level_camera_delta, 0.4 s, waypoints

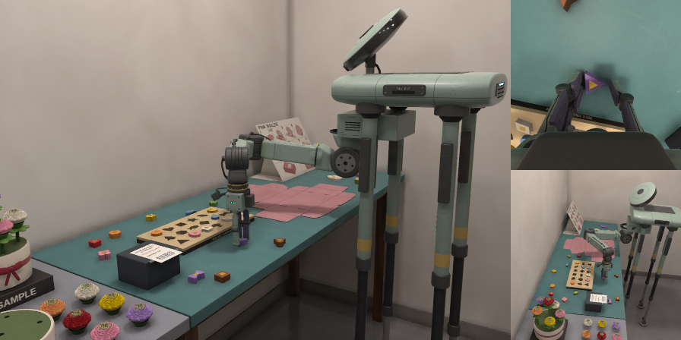R -60 502 1334, 0 100 0, -30 0 -95, 46. Base. Camera 1331, 0 22 98, 100 2 0

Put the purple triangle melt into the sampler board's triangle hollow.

R500502500500500500484 B499500500
